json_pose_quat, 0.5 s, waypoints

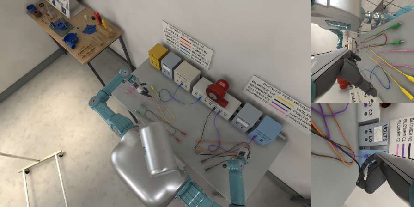R 472 -385 84, 27 -56 -78, 90 44 0, 1, tips 17 35 106, 21 58 108, 7 44 63. L 380 424 145, 58 -28 -77, 42 91 0, 72, tips 15 12 123, 15 -105 124, 6 -44 74. Base. Camera 29 -170 1358, 23 35 -91, 69 -72 -11
{"right": {"position": [0.472, -0.385, 0.084], "rotation": [0.278, 0.501, 0.801, -0.174], "gripper": 0.001, "thumb": [0.017, 0.035, 0.106], "index": [0.021, 0.058, 0.108], "middle": [0.007, 0.044, 0.063]}, "left": {"position": [0.380, 0.424, 0.145], "rotation": [0.334, 0.204, 0.917, -0.076], "gripper": 0.072, "thumb": [0.015, 0.012, 0.123], "index": [0.015, -0.105, 0.124], "middle": [0.006, -0.044, 0.074]}, "base": [0.000, 0.000, 0.000]}

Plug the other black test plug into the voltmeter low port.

{"right": {"position": [0.491, -0.312, 0.083], "rotation": [0.304, 0.269, 0.910, -0.089], "gripper": 0.000, "thumb": [0.020, 0.051, 0.096], "index": [0.022, 0.042, 0.097], "middle": [0.007, 0.045, 0.063]}, "left": {"index": [0.016, -0.106, 0.124]}}
